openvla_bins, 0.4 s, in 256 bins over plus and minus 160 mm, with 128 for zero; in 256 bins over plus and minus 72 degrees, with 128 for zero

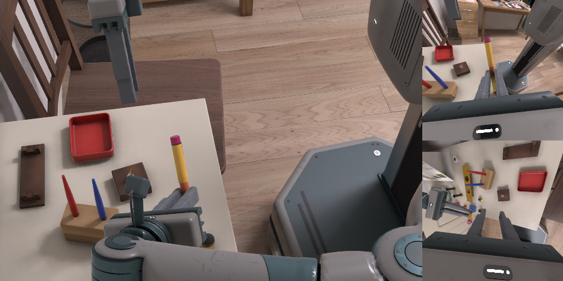R -133 -82 1017, 14 89 43, -3 -44 90, 40. L -41 89 982, 25 -25 93, 95 -11 -29, 13. Base. Camera 1787, 0 -62 -79

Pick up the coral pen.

165 147 93 115 132 125 79 128 128 127 128 129 128 0 128 128 128
